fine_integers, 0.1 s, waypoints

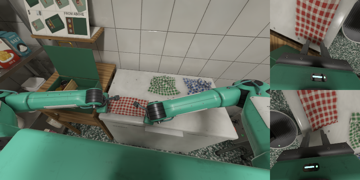R 406 -21 62, 34 13 -93, 94 -14 32, 38. L 424 236 67, 31 -1 -95, -94 -14 -30, 38. Base. Head 9 52. Camera 130 13 654, 61 9 -79, 15 -99 0
40569,-2124,6228,22235,19679,5211,3804,42404,23589,6703,-21982,19203,-3521,3803,0,0,0,1502,9012

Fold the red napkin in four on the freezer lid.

40569,-2124,6628,25027,17284,4852,3804,45819,21072,7703,-24599,16923,-2049,3803,-7,-76,-7,1431,8990
